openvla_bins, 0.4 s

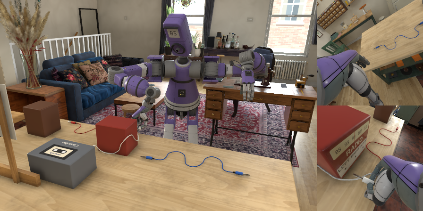R -102 137 1392, 16 99 0, -93 15 32, 1, tips 18 35 106, 18 57 108, 6 45 63, -10 43 56. L 468 -55 1357, 0 94 34, 12 -33 93, 96, tips 15 12 123, 21 -106 124, 4 -106 125, -13 -107 122. Base. Camera 646, 0 -94 -34

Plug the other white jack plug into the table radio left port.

123 141 132 129 136 130 0 128 128 128 128 128 128 128 128 128 128 128 128 128 128 128 128 128 128 255 128 128 128 128 128 128 128 128 128 128 128 128 128 128 128
